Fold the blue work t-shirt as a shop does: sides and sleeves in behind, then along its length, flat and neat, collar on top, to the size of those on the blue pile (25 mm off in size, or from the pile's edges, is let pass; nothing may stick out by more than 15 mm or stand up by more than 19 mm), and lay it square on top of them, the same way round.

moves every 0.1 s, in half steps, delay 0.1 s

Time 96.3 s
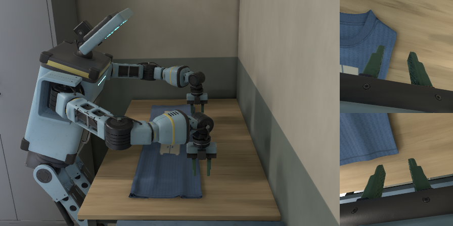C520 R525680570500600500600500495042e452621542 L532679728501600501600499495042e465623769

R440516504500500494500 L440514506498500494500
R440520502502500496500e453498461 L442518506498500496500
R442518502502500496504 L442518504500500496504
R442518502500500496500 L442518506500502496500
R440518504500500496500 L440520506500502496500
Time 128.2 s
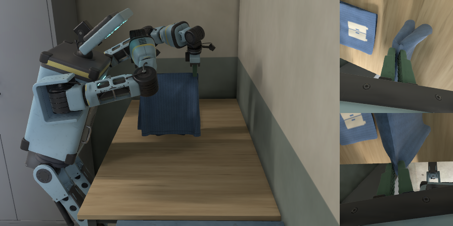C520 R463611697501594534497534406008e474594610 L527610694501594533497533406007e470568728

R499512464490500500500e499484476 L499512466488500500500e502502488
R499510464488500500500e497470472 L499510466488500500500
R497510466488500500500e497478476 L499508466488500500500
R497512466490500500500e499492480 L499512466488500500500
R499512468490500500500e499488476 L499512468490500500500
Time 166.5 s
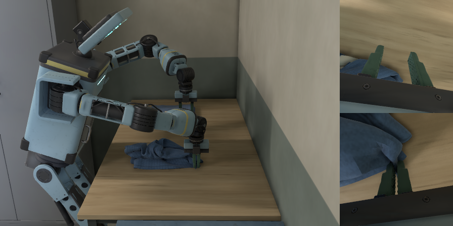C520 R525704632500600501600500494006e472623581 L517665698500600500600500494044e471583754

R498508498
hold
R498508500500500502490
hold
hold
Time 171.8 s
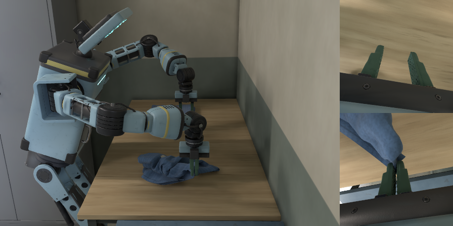C520 R519677565500600500600500495005e449607537 L517665698500600500600500494044e471583754

R500494488
hold
hold
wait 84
L500500498
L502500496502502500500
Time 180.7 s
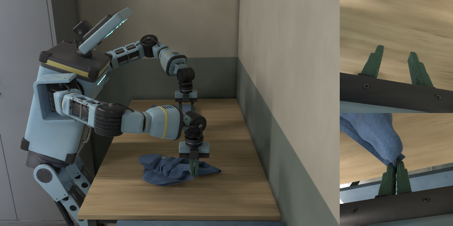C520 R519676563500600499600500495005e447606536 L517665698500600500600500494044e471583754

L502502494502506498500
R500500498 L504504490502508498500
L504504488502508496500
L505504484502510496500
L505506480502514496500
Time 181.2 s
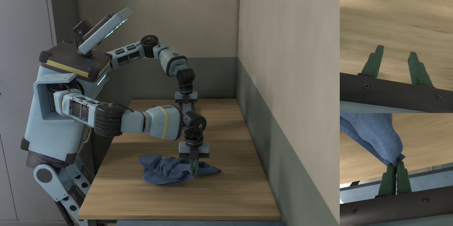C520 R519676562500600499600500495005e447606536 L518666695502600502599498488044e472583751

L507508478504516494503
L509508476504518494500
L509508472504520494500
L509508468504522492500
L511508466506524492500
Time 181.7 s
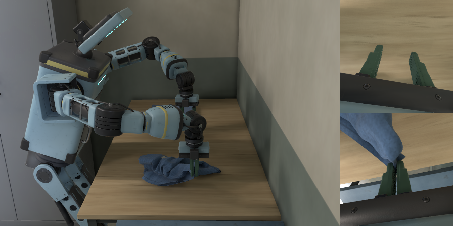C520 R519676562500600499600500495005e447606536 L520668689508600504596494472047e474585746

L513510464506526492500e507500466
L513512462506528490500e507500464
L513510460506528490503e507504464
L513512456506530490504e507508464
L515512454506532488500e507508460
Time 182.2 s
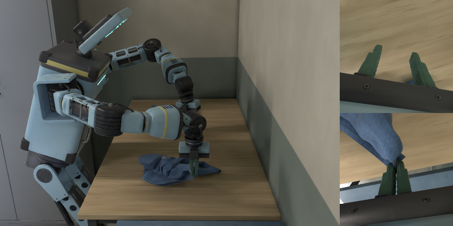C520 R519676562500600499600500495005e447606536 L523670678517598506585488448051e476586736

L515514454506532490500e507512460
L516512451506532488500e505510460
L514516452508532488503e503512462
L514512452508534488500e503512460
L514512450506534488500e501510460
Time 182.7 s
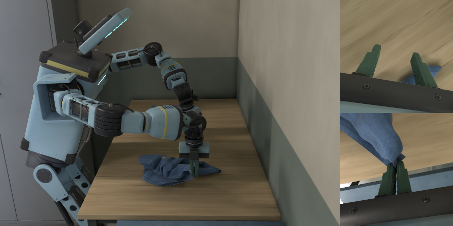C520 R519676562500600499600500495005e447606536 L527674665529595505563485424054e478589725

L514514450506534488500
L516512449508534488503
L514514450508534490500
L514512450506534488500
L514512452506532488500
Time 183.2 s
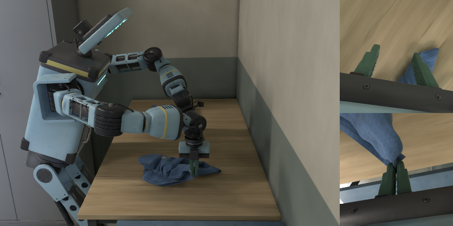C520 R519676562500600499600500495005e447606536 L532678651540592500534486407057e478593714

L514512452506532488500
L513512454506532490500
L513512456506530490503
L513510458506528490500
L513510458506528490500e497532476
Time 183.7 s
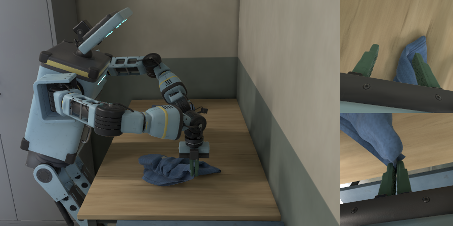C520 R519676562500600499600500495005e447606536 L535681639548588492504490401060e477599705

L511510460504526490500e497532482
L511510464504524490500e495530484
L511506468504522492500
L507508470504520494503
L507508472504518494500
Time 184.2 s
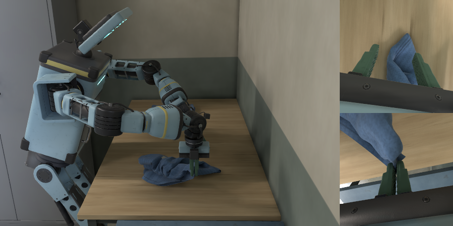C520 R519676562500600499600500495005e447606536 L538683628552584485480495402060e476607700

L507506474504518492500
L505506478502516494500e498522492
L505506482502512496500e498526494
L506504486502508496500
L504502488502508496500
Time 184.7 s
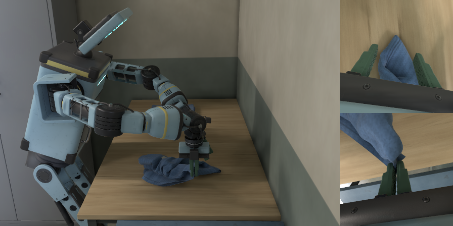C520 R519676563500600499600500495005e447607536 L540685622553582480466499406063e474613696

L502502492
L502502496500504500500
L500500498500502500500
L500500500
hold
hold
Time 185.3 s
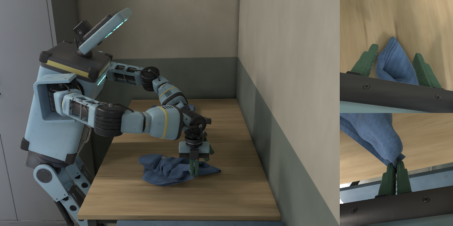C520 R519676562500600499600500495005e447606536 L540685620553582478462500407063e474614695

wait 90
L502504500
L502508500500502498500
L504516498500504498500
L506522500498504498500
L508526500498506498500
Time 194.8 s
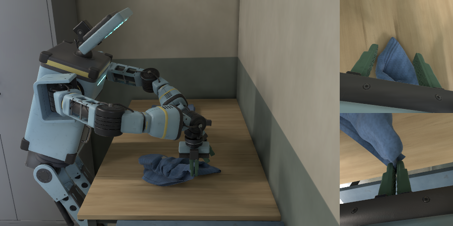C520 R519676562500600499600500495005e447606536 L541688620554581477461500408063e473615694

L510530500500506498497
L510534498498506496500
L510532500498506496500
L510528500500506496500
L506524498500506498500
